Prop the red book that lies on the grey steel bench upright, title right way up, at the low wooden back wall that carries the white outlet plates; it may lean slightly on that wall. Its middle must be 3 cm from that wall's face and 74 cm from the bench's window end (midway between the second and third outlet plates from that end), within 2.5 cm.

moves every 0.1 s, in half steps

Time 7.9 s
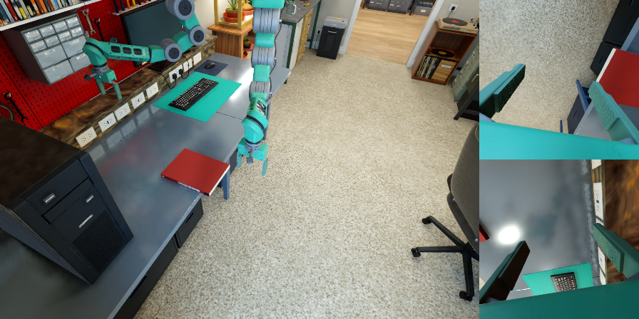C545 R329691554500600500409500542104e405648607 L516706437500600500409500542104e526665529

hold
B500502501
B500508505
B500517510
B500527516
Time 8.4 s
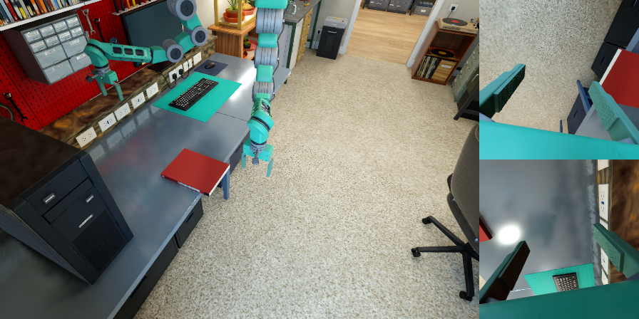C545 R334690549500600500409500541104e408648604 L523706436500600500409500541104e530665528

B501535521
B501542525
B502548529
B503554533
B505560536
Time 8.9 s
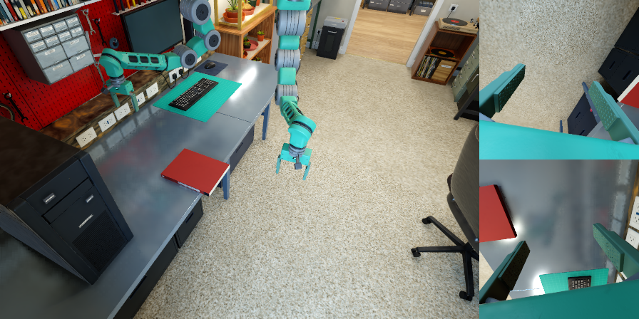C545 R363691523500600500405500531104e429648587 L563706431500600500405500530104e558665523

B508564537
B510567539
B512568541
B513569542
B514569542
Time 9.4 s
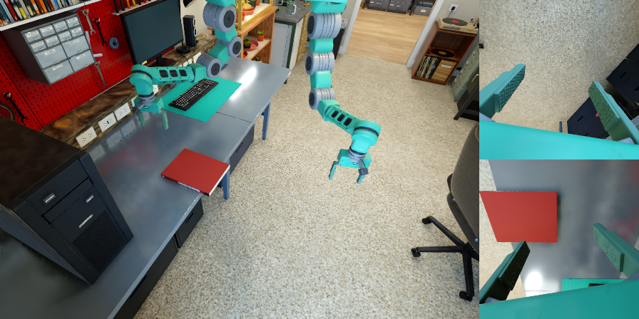C545 R408691486500600500401500516104e462648560 L619706425500600500401500516104e599665517

B513566540
B513564538
B512561536
B511557534
B510551531
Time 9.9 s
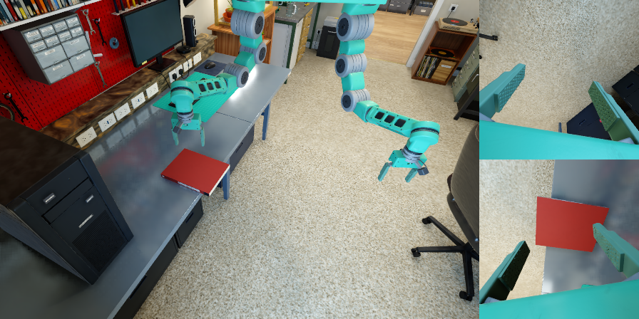C545 R452691458500600500400500502104e497648539 L670706427500600500400500502104e639665515

B509544527
B508536522
B507529518
B505521513
B503512507
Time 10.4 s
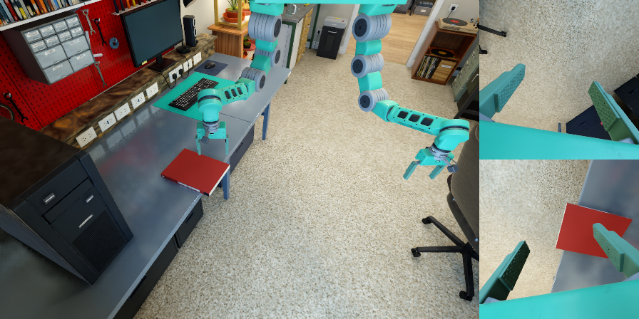C545 R476691446500600500400500495104e517648529 L695706431500600500400500495104e660665516

hold
hold
hold
hold
hold
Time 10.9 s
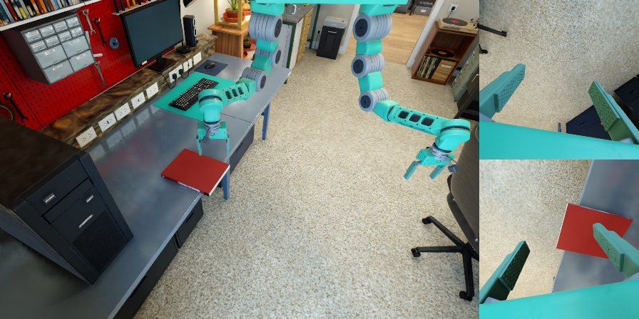C545 R476691446500600500400500495104e518648528 L695706431500600500400500495104e661665516

hold
R500502500 L500502500
R500508500e500508500 L500508500e500508500
R500520500e500520500 L500520500e500522500
R500534500e500536500 L500534500e500536500
R500546500e500546500 L500546500e500544500
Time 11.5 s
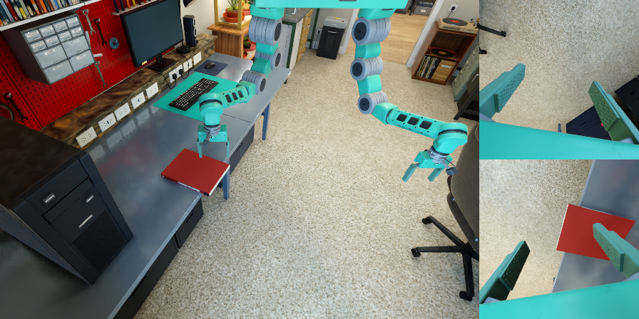C545 R476696446500600500400500495104e518652528 L695711431500600500400500495104e661668516

R500556500e501552501 L500558500e499548501
R500556500e501550501 L500558500e499548501
R500552500e501548501 L500550500e499548501
R500550500e500548500 L500548500e500548500
R500548500e500548500 L500548500e500548500
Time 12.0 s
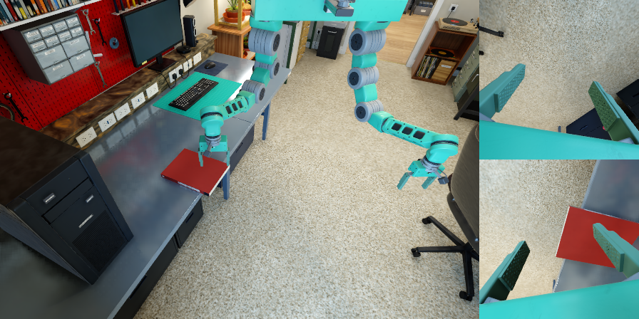C545 R476709446500600500400500495104e518664528 L695724431500600500400500495104e661680517

R500546500e500548500 L500548500e500548500
R500544500e500546500 L500544500e500548500
R500548500e500548500 L500546500e500548500
R500546500e500548500 L500546500e500546500
R500546500e500546500 L500546500e500546500
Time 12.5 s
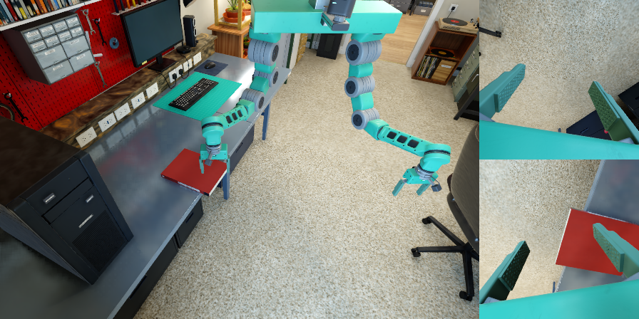C545 R476720446500600500400500495104e518676528 L695736431500600500400500495104e661692517

R500544500e500544500 L500544500e500546500
R500546500e500546500 L500544500e500546500
R500542500e500544500 L500542500e500546500
R500530500e499538499 L500532500e501542499
R500518500e500524500 L500518500e501526499
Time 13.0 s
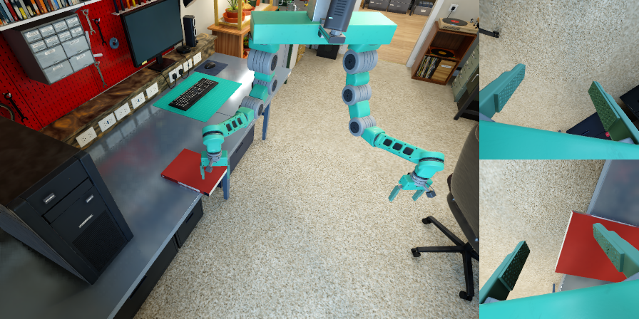C545 R476730446500600500400500495104e518687528 L695746431500600500400500495104e661703517

hold
hold
hold
hold
R500500500
R501502501500500503466
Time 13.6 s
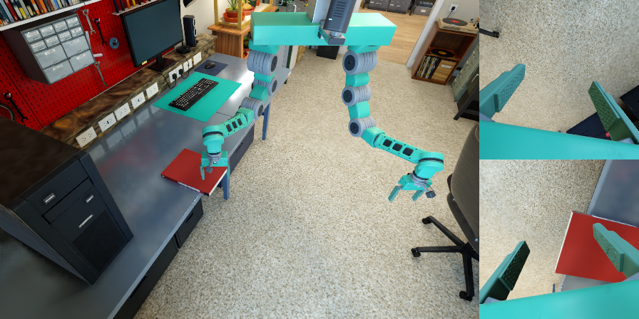C545 R476730446500600500400500495104e518688528 L695746431500600500400500495104e661704516

R503510508502502510500
R508520518504504520500
R514536529507508531500
R518546537508510542500
R519550539508512548500
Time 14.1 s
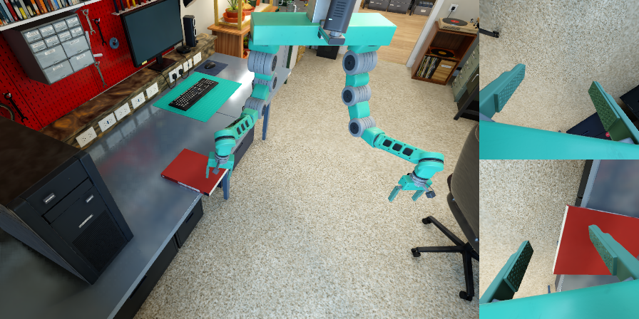C545 R478736451480598504402480499086e523692535 L695746431500600500400500495104e661704516

R517548534510512549500
R514548532510512549500
R516548530510512549500
R514548529510512549500
R513548528510512549500
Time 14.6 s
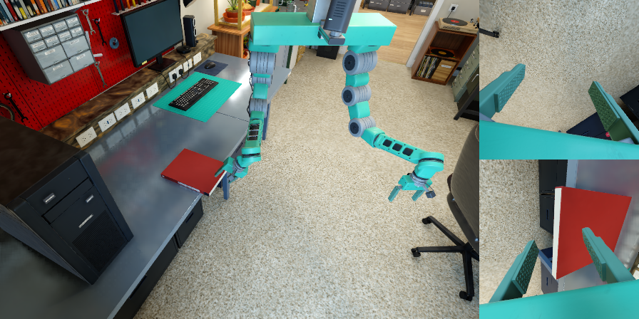C545 R482748459443581516419442506070e528697543 L695746431500600500400500495104e661704517

R508546524510512549500
R507542522508512548500
R501540520508512548500
R497538521510512549500
R487534521511512548500
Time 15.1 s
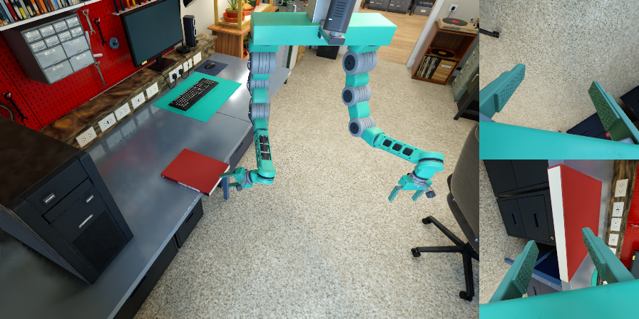C545 R483758465418549529450413507070e529701538 L695746431500600500400500495104e661704517

R481528521511512548500
R470518521508512548500
R467508522508510548500
R464502522508508542500e498498445
R467498519506508535500
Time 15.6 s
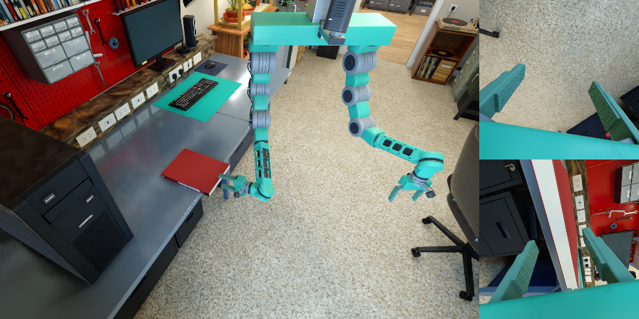C545 R476762470409511539489401502070e530703524 L695746431500600500400500495104e661704517

R468496517504506522500
R472498513503504511500
R484500509502502504500
hold
hold
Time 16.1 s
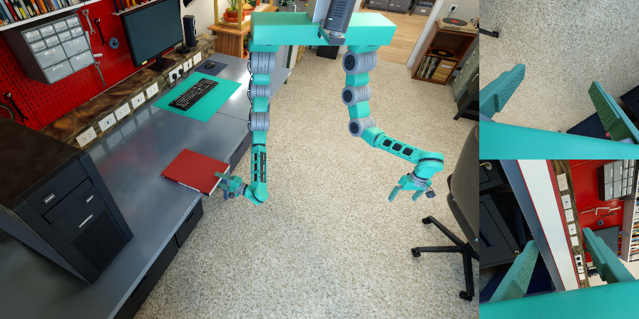C545 R471762473410500543500400500070e528703520 L695746431500600500400500495104e661704517

hold
R499500501500500500474
R490502505
R481502510
R477502511500498500500
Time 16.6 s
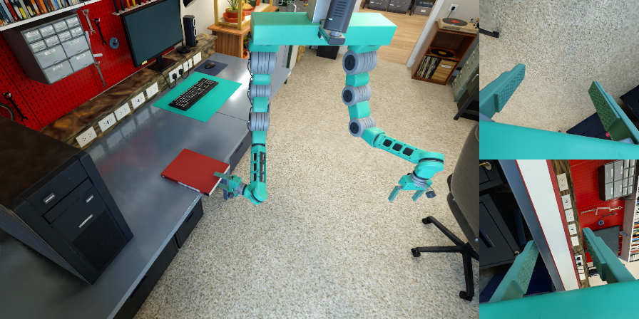C545 R469762474410500543500400500069e528703521 L695746431500600500400500495104e661704517

R479500508 L500500500
R488500505
hold
hold
R500500500501500499460
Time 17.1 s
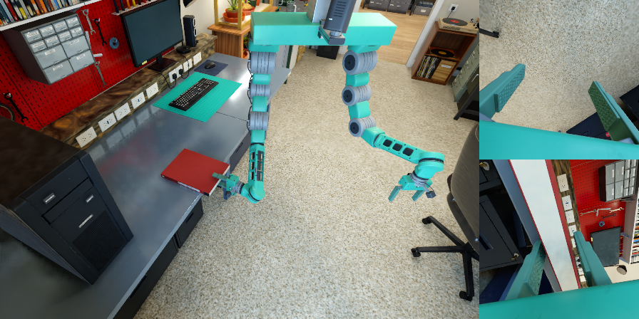C545 R466762475409500542500400500044e527704523 L695746431500600500400500495104e661704516

R500500500501500499460
R500500500500500500460
R500500500500500500460
R500500500500500500464
hold
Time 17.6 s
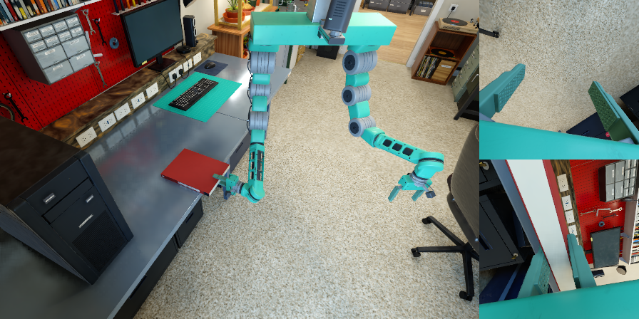C545 R466762475409500542500400500026e527704523 L695746431500600500400500495104e661704516

hold
hold
hold
hold
R499486501497500492500
R496466502493500483500
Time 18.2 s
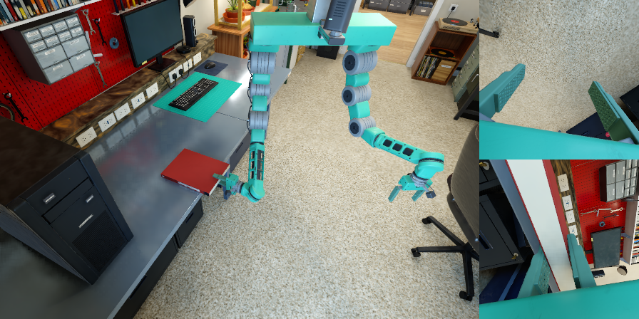C545 R466760475409502542498400501025e527704524 L695746431500600500400500495104e661704517

R490438505487500472500
R486422506484500467500
R479410508482500463500e501468576 Le500502500
R474410511481502461500
R468414512481502461500
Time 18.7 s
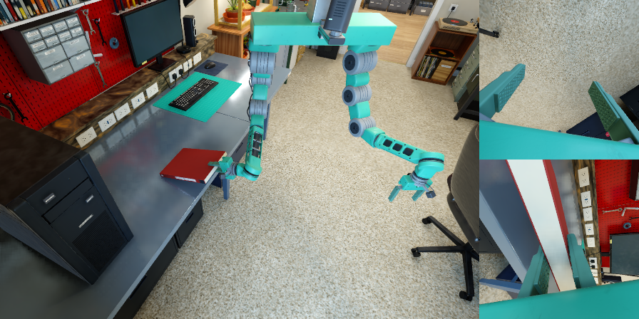C545 R462741477414534539469406514026e528698543 L695746431500600500400500495104e661704516

R464418513482502463500
R460422518482502463500
R456424519482502463500
R450428522482502463500
R446432524482502463500
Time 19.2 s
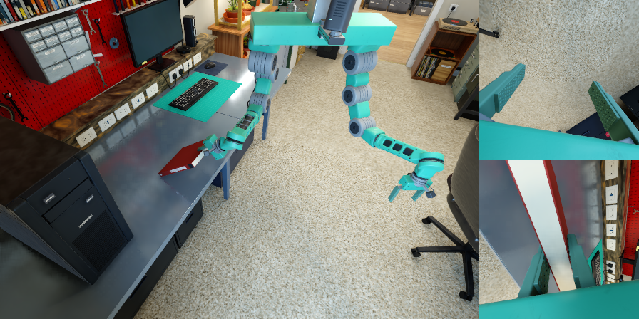C545 R451722482431565531441424527026e529693550 L695746431500600500400500495104e661704516

R442438526482502463500
R439442529482502463500
R435448530482502463500
R432452531482502463500e460484458
R428454532484502461500e441486452
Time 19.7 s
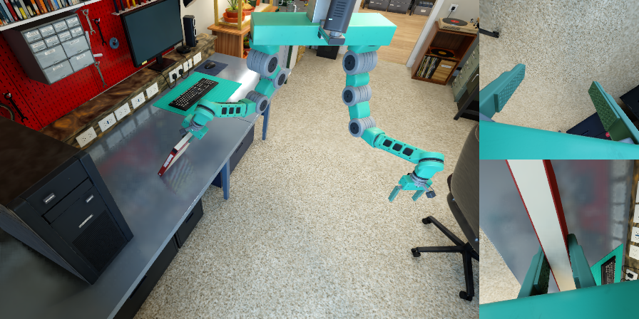C545 R435710490456588520420452537026e524688543 L695746431500600500400500495104e661704516

R422456532484500464500e425480452
R412454532484500464500e408468455
R405452531486500468500e400448464 Le500498500
R398452527487500472500e397438472 Le500502500
R394450528487502478500e398430481 Le500504500
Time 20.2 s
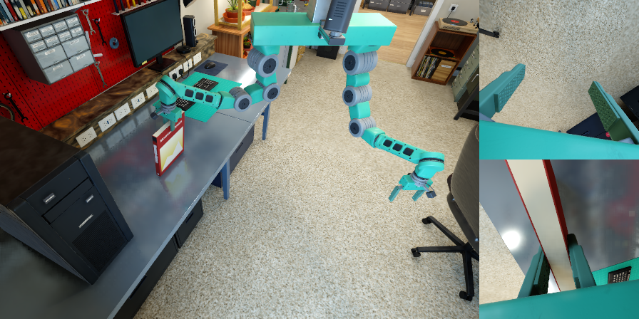C545 R414701497487599506410485541025e501678534 L696746431500600500400500495104e661705516

R402460525489502482500e407438487
R415470523492502485500e417442493 Le500498500
R434480516495500488500e435456495
R454486512497500489500e452466497
R473488506e474478499 Le500500500
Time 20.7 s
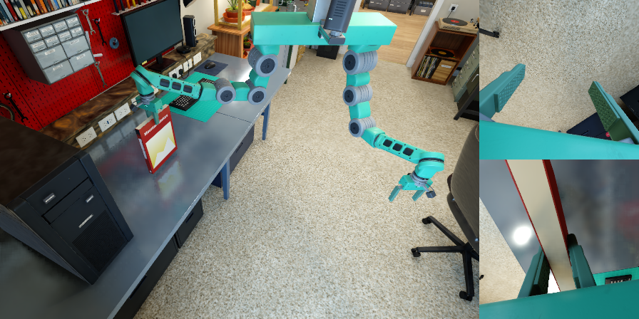C545 R397698503500600499409501541025e482666532 L696746431500600500400500495104e661704516

Re491490498
hold
hold
hold
hold
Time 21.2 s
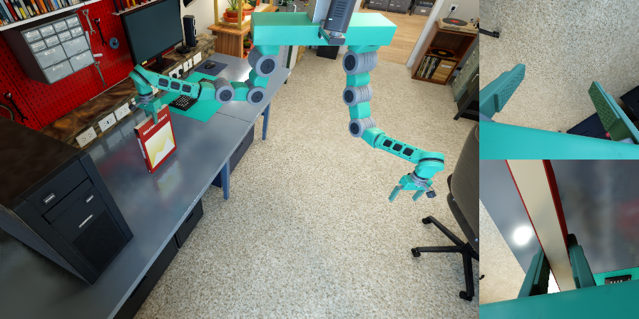C545 R397697503500600500409500542025e481666532 L696746431500600500400500495104e661705516

hold
R494490497
hold
R493490499
hold
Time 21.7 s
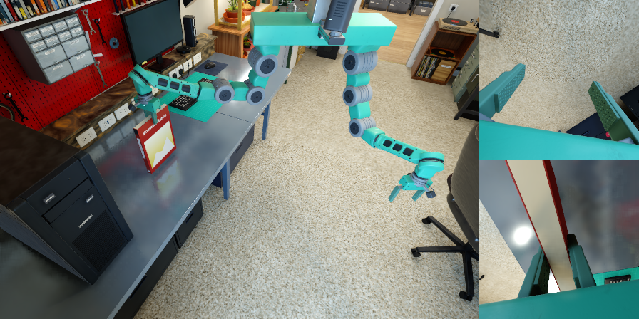C545 R396697502500600500409500542025e480665532 L696746431500600500400500495104e661705516

hold
hold
B499498501
B496494503
B491488507
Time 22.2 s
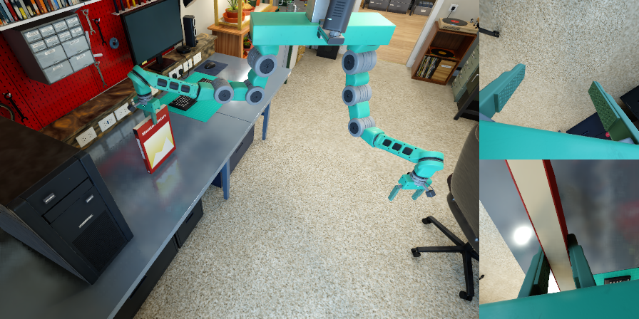C545 R395698502500600500409500541025e479665532 L695745432500600500400500494104e660705517

B486481511
B481475515
B477469518
B473463521
B470459523
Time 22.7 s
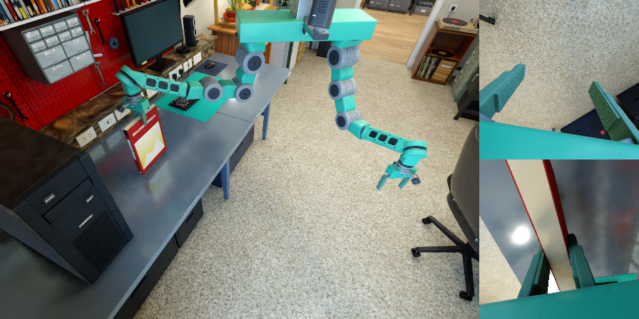C545 R382698501500600500406500535025e466665535 L686746451500600500401500488104e647705531

B467454526
B465450529
B463448530
B461445531
B459443533
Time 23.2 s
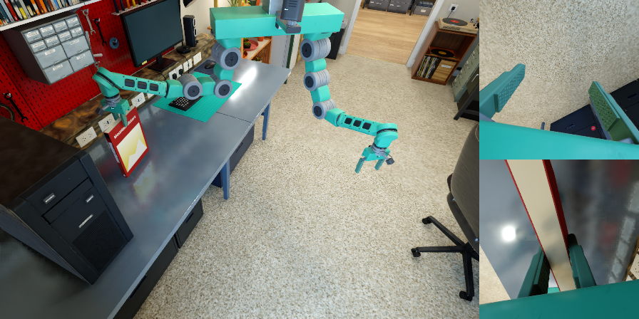C545 R359698496500600500403500525025e439665540 L667746480500600500403500477104e620705555

B459442533
B459441534
B460443533
B460444533
B461446531
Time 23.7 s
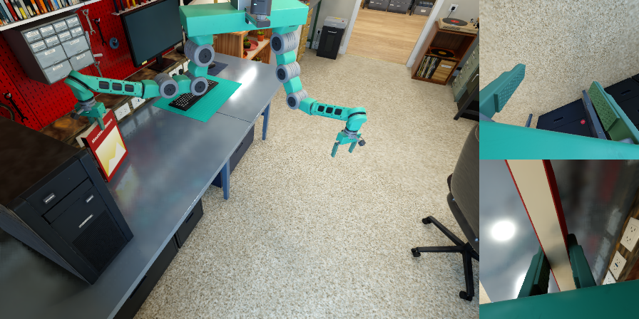C545 R335697487500600500401500512025e409665541 L642746510500600500406500465104e587705579

B463449529
B465452527
B468456525
B472460523
B475465520
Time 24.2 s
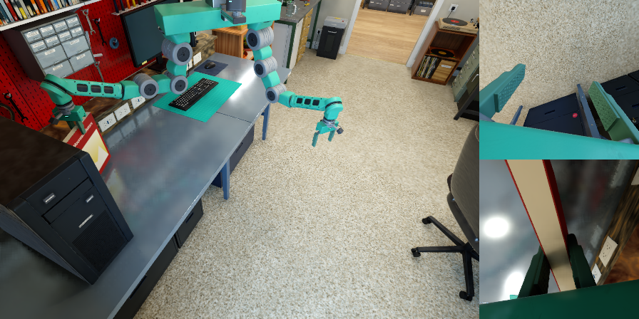C545 R317697479500600500400500503025e384665539 L620746531500600500410500456104e557705595

B479472517
R501492499 B483478513
B487485509
B492492506
hold
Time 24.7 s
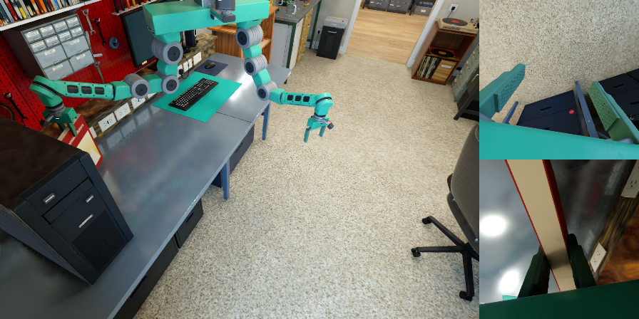C545 R310697475500600500400500499025e374665538 L611746539500600500412500452104e544705601

hold
hold
hold
hold
hold
hold
